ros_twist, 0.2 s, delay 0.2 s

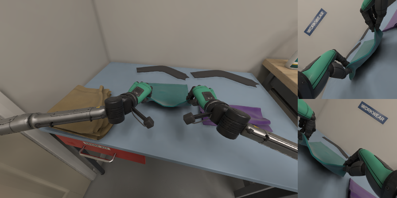R 572 -107 877, 56 16 -81, 80 15 58, 0, tips 17 41 125, 22 52 126, 4 48 126, -13 47 122, -28 49 109. L 573 84 874, 58 -2 -81, -73 43 -53, 0, tips 16 -39 125, 22 -52 126, 8 -49 125, -12 -47 122, -28 -49 109. Base. Head 8 30. Camera 184 13 1222, 73 12 -67, 14 -99 -3

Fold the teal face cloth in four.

right_twist: {linear: {x: -0.087, y: -0.001, z: -0.059}, angular: {x: 0.00, y: 0.00, z: 0.00}}
right_gripper: {position: 0.000}
right_thumb: {thumb_x: 0.000, thumb_y: 0.000, thumb_z: 0.000}
right_index: {index_x: 0.000, index_y: 0.000, index_z: 0.000}
right_middle: {middle_x: 0.000, middle_y: 0.000, middle_z: 0.000}
right_ring: {ring_x: 0.000, ring_y: 0.000, ring_z: 0.000}
right_little: {little_x: 0.000, little_y: 0.000, little_z: 0.000}
left_twist: {linear: {x: -0.089, y: 0.000, z: -0.060}, angular: {x: 0.00, y: 0.00, z: 0.00}}
left_gripper: {position: 0.000}
left_thumb: {thumb_x: 0.000, thumb_y: 0.000, thumb_z: 0.000}
left_index: {index_x: 0.000, index_y: 0.000, index_z: 0.000}
left_middle: {middle_x: 0.000, middle_y: 0.000, middle_z: 0.000}
left_ring: {ring_x: 0.000, ring_y: 0.000, ring_z: 0.000}
left_little: {little_x: 0.000, little_y: 0.000, little_z: 0.000}
cmd_vel: {linear: {x: 0.000, y: 0.000}, angular: {z: 0.00}}
head: {pan: 0.00, tilt: 0.00}
